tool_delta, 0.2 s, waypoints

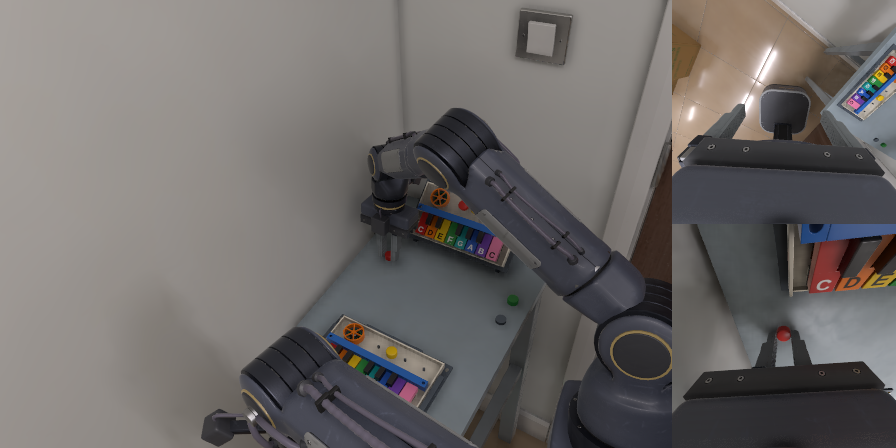R 7 882 852, -8 99 -11, 82 0 -57, 20. L -86 637 261, 0 100 0, 14 0 99, 110. Base. Camera 901, -8 68 73, 99 12 0

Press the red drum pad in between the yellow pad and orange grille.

R500500499500500500489 L500500500500500500500 B500500500
